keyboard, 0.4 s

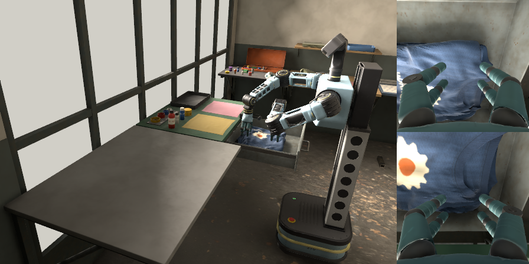R 341 809 1855, 0 100 0, -38 0 -93, 57, tips 18 -37 131, 19 37 131, -19 37 131, -19 -37 131. L 520 810 1783, 0 100 -1, -38 -1 -93, 59, tips 19 37 131, 19 -37 131, -19 -37 131, -19 37 131. Base. Camera 1512, 1 40 91, 100 -3 0

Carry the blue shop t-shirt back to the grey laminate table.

R> d1 f7 w1 L> f8
